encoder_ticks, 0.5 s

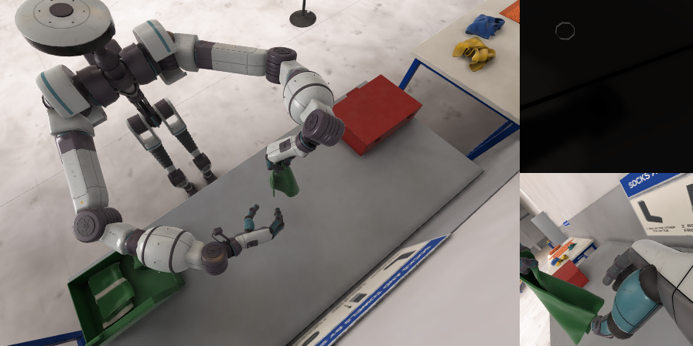R joints 91 21 -73 66 134 -50 3, 793 159 1086, -58 71 -40, 78 63 0, 59, tips 21 18 153, 30 97 155, 6 97 155. L joints 104 46 -64 76 117 -108 -80, 722 289 1205, 2 4 -100, 51 86 4, 0, tips 19 -47 154, 30 -63 155, 6 -61 154. Torso joints 499. Base. Camera 1030 34 1988, -38 20 -90, 59 80 -7
3081,2287,1214,2804,3570,1476,2082,59,21,18,153,30,97,155,6,97,155,3237,2568,1324,2913,3378,817,1133,0,19,-47,154,30,-63,155,6,-61,154,499,0,0,2048

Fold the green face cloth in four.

3081,2287,1214,2803,3570,1476,2082,59,21,18,153,30,98,155,6,97,155,3237,2568,1323,2913,3378,816,1132,0,25,-82,139,28,-39,144,7,-53,149,499,0,0,2048
